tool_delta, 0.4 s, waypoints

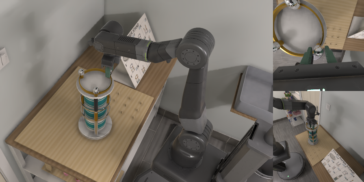R -20 916 869, 0 100 0, 23 0 97, 37. Base. Camera 2066, 9 76 64, 99 -11 0

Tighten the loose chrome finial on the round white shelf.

R500500499500500423500 B500500500
